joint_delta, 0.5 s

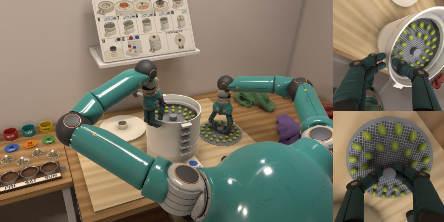R joints 103 59 -84 82 -83 80 0, 574 -218 32, 1 0 -100, -71 -70 0, 22, tips 0 -20 145, 12 19 147, -12 20 146. L joints 113 74 -64 112 -71 85 12, 463 138 232, 17 -24 -96, 55 -78 29, 12, tips 0 16 145, 12 -14 146, -12 -13 146. Torso joints 437. Base. Camera -452 499 874, 78 -34 -52, -39 -92 1

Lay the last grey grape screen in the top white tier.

R558518527498535573497485t500509497i500493497m500493498 L517438496294459586244541t500520500i500479500m500478501 B500500500
